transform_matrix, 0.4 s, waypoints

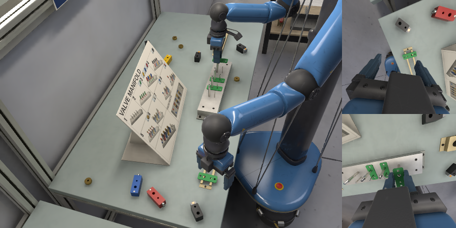R 264 -242 119, 0 0 -100, -69 -73 0, 28. L 597 277 140, 0 0 -100, 30 -95 0, 94. Base. Camera 866 688 953, -24 -64 -73, -90 43 -9
right matrix: 0.726 -0.688 -0.005 0.264 -0.688 -0.726 0.001 -0.242 -0.004 0.002 -1.000 0.119; gripper: 0.028
left matrix: 0.955 0.297 -0.001 0.597 0.297 -0.955 -0.002 0.277 -0.001 0.001 -1.000 0.140; gripper: 0.094
base: 0.000 0.000 0.000

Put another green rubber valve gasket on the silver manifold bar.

right matrix: 0.726 -0.688 -0.005 0.264 -0.688 -0.726 0.001 -0.241 -0.004 0.002 -1.000 0.100; gripper: 0.000
left matrix: 0.955 0.297 -0.001 0.597 0.297 -0.955 -0.002 0.276 -0.002 0.001 -1.000 0.140
